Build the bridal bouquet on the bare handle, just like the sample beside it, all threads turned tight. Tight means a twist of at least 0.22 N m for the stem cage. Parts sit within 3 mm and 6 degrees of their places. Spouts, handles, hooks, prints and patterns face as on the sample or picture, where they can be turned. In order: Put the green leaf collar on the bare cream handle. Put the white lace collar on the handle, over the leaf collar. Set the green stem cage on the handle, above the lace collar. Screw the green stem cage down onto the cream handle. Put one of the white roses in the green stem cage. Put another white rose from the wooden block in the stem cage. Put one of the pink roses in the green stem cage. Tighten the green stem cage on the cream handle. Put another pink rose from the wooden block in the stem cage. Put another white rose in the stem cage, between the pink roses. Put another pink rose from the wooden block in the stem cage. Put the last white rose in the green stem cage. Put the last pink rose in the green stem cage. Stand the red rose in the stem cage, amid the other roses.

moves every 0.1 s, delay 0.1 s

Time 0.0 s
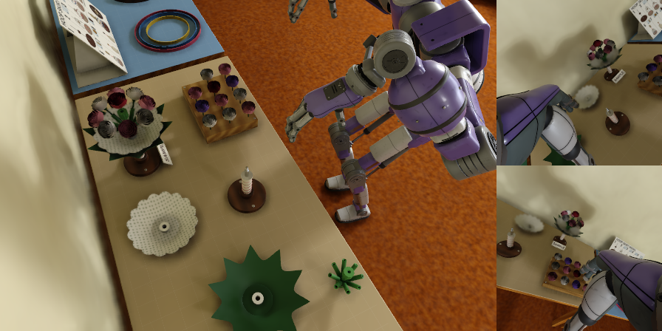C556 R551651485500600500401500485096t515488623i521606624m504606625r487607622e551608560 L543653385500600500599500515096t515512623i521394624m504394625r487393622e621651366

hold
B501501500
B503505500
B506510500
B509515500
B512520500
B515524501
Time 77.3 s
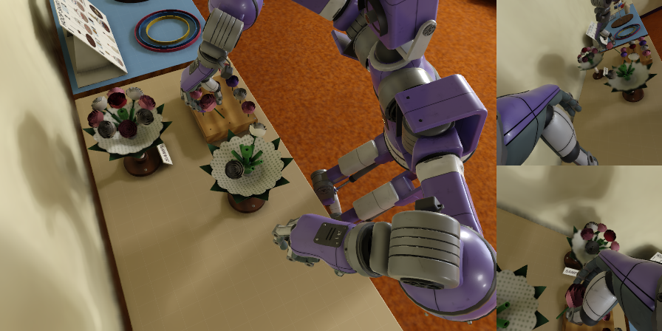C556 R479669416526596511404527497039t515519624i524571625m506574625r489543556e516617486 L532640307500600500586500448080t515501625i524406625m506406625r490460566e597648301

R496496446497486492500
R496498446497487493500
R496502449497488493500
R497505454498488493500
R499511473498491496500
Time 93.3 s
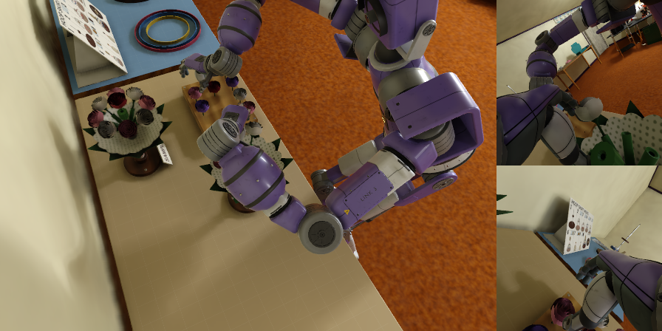C556 R459711484480596519430473566066t515506624i524587626m507587625r490540566e521638516 L501691412505596528481529406083t513504623i524406625m506406625r490460566e544684339

hold
L503499503t508490502
Lt509489502
hold
Lt509487502
L502500502500498500500t510486502
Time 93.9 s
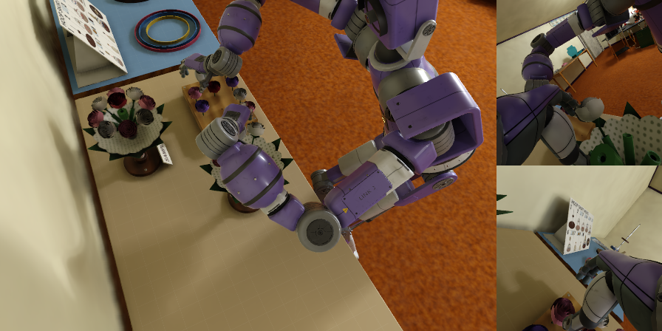C556 R459711484480596519430473566066t515506624i524587626m507587625r490540566e521638516 L502691412507596528477529407084t513505624i524406625m506406625r490460566e543684340

L500500501500496500500
L498499501501494500500t510486502
L497499500501493499500t510486501
L497496500500493499500
L498489500500494500500
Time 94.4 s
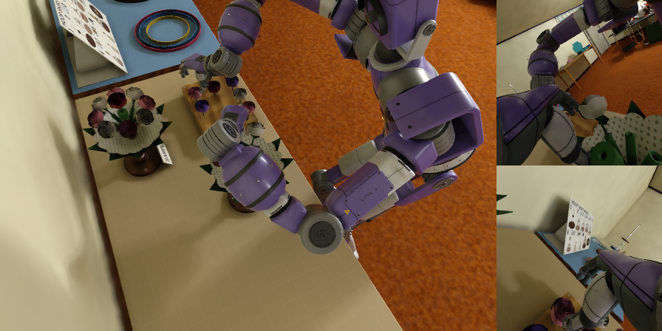C556 R459711484480596519430473566066t515506624i524587626m507587625r490540566e521638516 L500690411505596529485529406080t516501624i524406625m506406625r490460566e544684339

L499478501500495500500t507489501
L500468501500496500500t506491501
L500462500t502495501
R500500500 L499458499t494507500
L501460493500498499500t493509499
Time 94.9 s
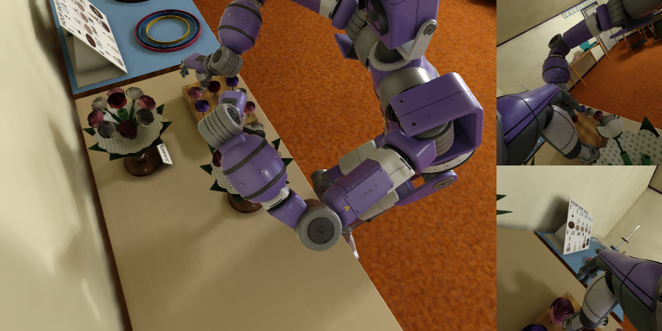C556 R460711484480596519430473566066t515506624i524587626m507587625r490540566e521638516 L499673411502596529490529405071t521492626i524406625m506406625r490460566e540676339

L506463482499495499500t494508499e500477487
L510470469498492499500
L514480458498490499500
L515487453498489498500
L515490451497488498500
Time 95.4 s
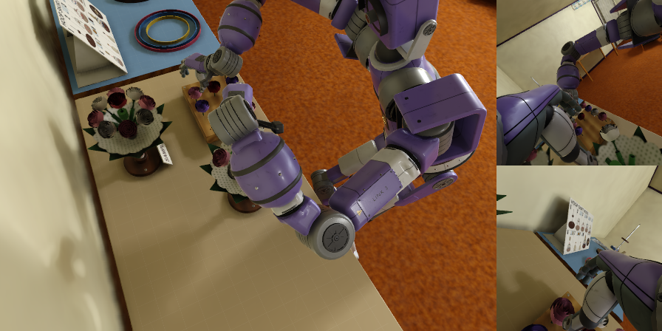C556 R460711484480596519430473566066t515506624i524587626m507587625r490540566e521638516 L504660396500596526503526404079t515500625i524406625m506406625r490460566e544668330

L516490452496488498500
L516490451496487498500
L516490450497486498500
L515490451497486498500e535488476
L515489451496486498500e536485478
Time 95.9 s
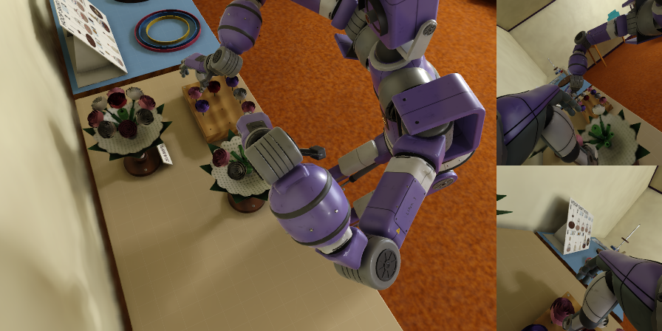C556 R460711484480596519430473566066t515506624i524587626m507587625r490540566e521638516 L512654369498598521528520406079t515500625i524406625m506406625r490460566e561664314

L515489452496486498500
L515489452496485498500
L515490452496484497500
L515489452495483497500
L515489453495483498500
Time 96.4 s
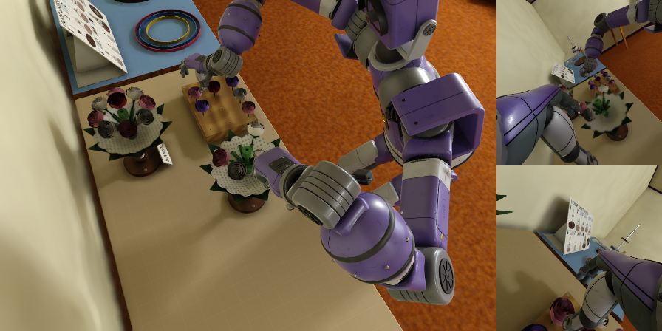C556 R460711484480596519430473566066t515506624i524587626m507587625r490540566e521638516 L521649342497599513554512417079t515500625i524406625m506406625r490460566e580657305

L514489454495483498500
L514489454495483497500
L514489455495483497500
L513491458495484498500
L511492464496486499500
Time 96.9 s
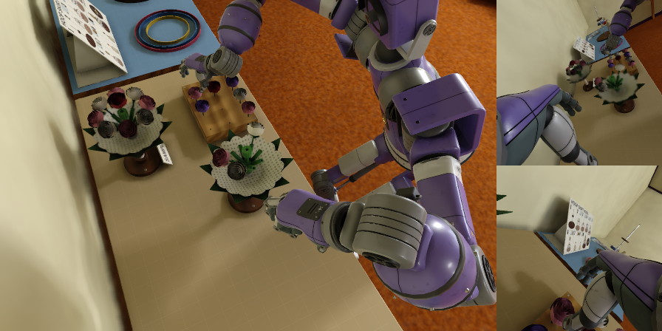C556 R460711484480596519430473566066t515506624i524587626m507587625r490540566e521638516 L528643317499600504578503438079t515500625i524406625m506406625r490460566e593650302

L508494475497490499500
L505496485498494499500
L501499494
L500500498
hold
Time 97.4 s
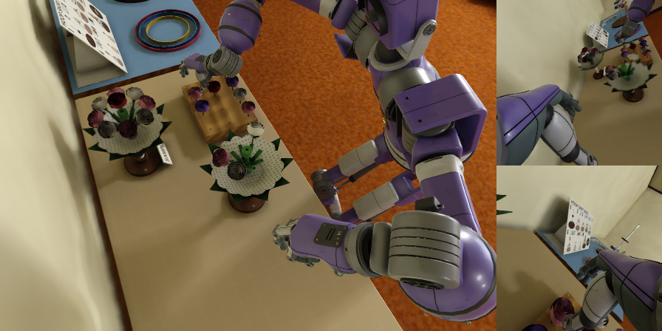C556 R460711484480596519430473566066t515506624i524587626m507587625r490540566e521638516 L532640307500600500586500449079t515500625i524406625m506406625r490460566e596648301

hold
L497502510501504500500
L494505521502508501500
L489508534503512502500e497504500
L486510543504515502500e491506501
L485511547505518502500
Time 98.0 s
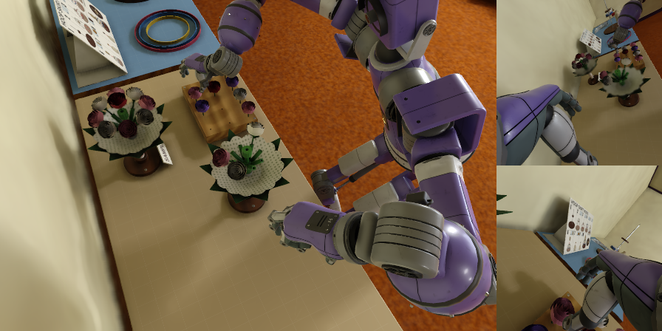C556 R460711484480596519430473566066t515506624i524587626m507587625r490540566e521638516 L529642316499600502580503440079t515500625i524406625m506406625r490460566e595649302

L484512550505519502500
L484512551505519502500
L484512552505519503500
L484512552505518503500
L484512552505517502500e467513512
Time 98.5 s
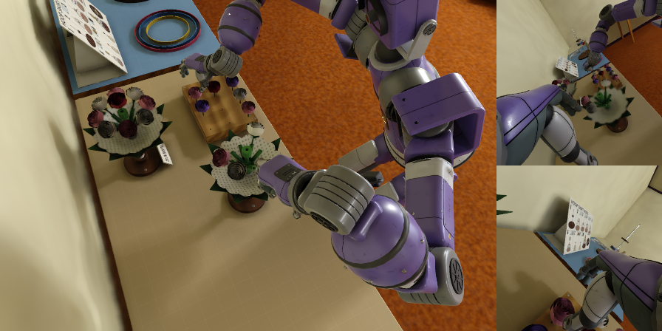C556 R460711484480596519430473566066t515506624i524587626m507587625r490540566e521638516 L520649346497599512552512415079t515500625i524406625m506406625r490460566e578658305

L483511551505516502500
L484510550505516502500
L483511553505516502500
L483512553504515502500
L483511552504513502500
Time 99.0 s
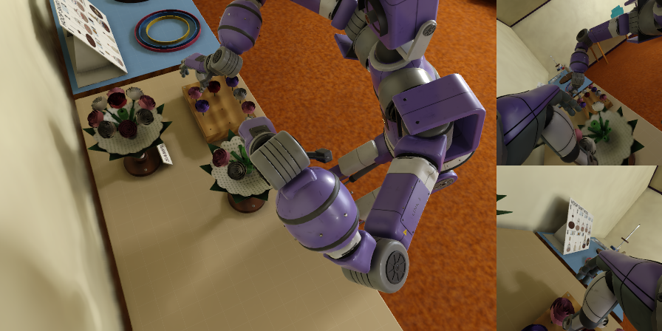C556 R460711484480596519430473566066t515506624i524587626m507587625r490540566e521638516 L512655371498598520526520406079t515500625i524406625m506406625r490460566e562663313

L484511551504513502500
L483511552504513502500
L483512551503512502500
L485517546503511502500
L488523538503509502500
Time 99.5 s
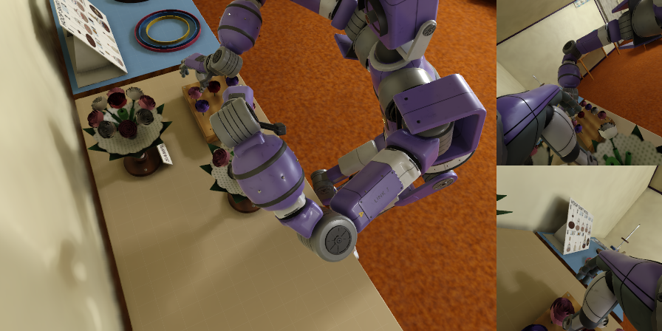C556 R460711484480596519430473566066t515506624i524587626m507587625r490540566e521638516 L502661400502596527501527404079t515500625i524406625m506406625r490460566e543669331

L492530524502506501500e496515514
L497535510e505517502
L499536502
L500536500
L500530500
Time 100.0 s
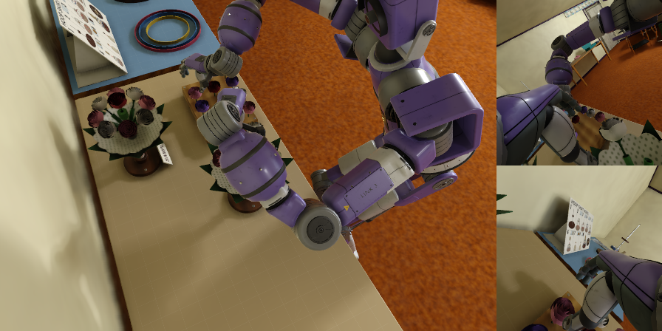C556 R460711484480596519430473566066t515506624i524587626m507587625r490540566e521638516 L499677411503596529492529405079t515500625i524406625m506406625r490460566e541678338

L500525500
L500518499
L501515500500501500500
L504508502500504500500
L506503503500508500500
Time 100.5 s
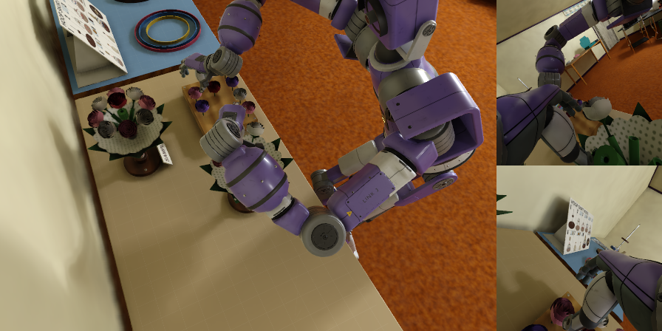C556 R460711484480596519430473566066t515506624i524587626m507587625r490540566e521638516 L499690411503596529492529405079t514500625i524406625m506406625r490460566e545684337

L508500503500509500500
L508500503500508500500t503499500
L507500503500507500500
L506500503500505500500t506496501
L505500502500503499500t507494501
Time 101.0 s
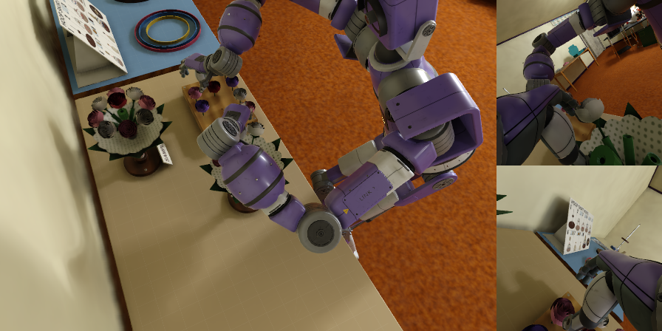C556 R459711484480596519430473566066t515506624i524587626m507587625r490540566e521638516 L502690412506596528478529407084t510505623i524406625m506406625r490460566e543684340

Lt509493501
Lt510492501
Lt511491501
Lt512491501
hold
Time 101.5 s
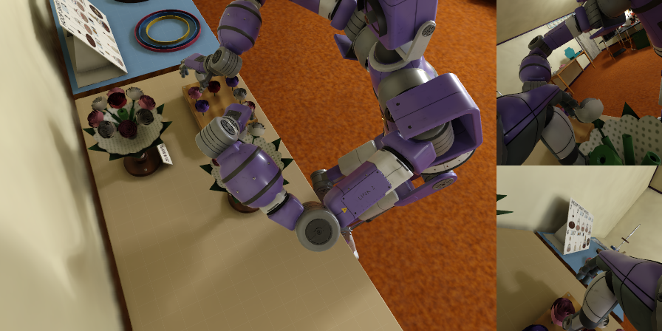C556 R459711483480596519430473566066t515506624i524587626m507587625r490540566e521638516 L503691412507596528475529408082t511503623i524406625m506406625r490460566e543684340

Lt512492501
Lt513492502
L501499501500497500500t513491502
L498499500500493500500t514490502
L496499499501491499500
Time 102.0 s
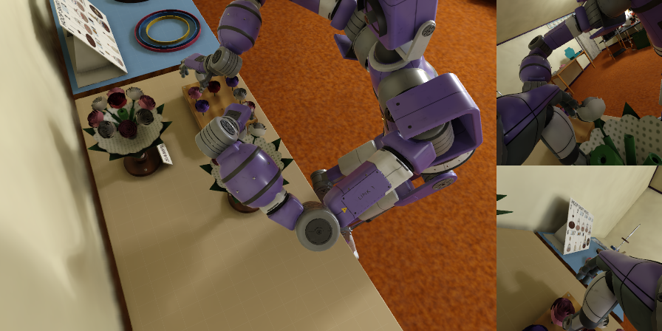C556 R459711484480596519430473566066t515506624i524587626m507587625r490540566e521638516 L502691412507596528475529407082t513503624i524406625m506406625r490460566e543684340

L496500499501491499500
L497496499500492499500
L498488499500494500500
L499476500500496500500
L501466500t507494500
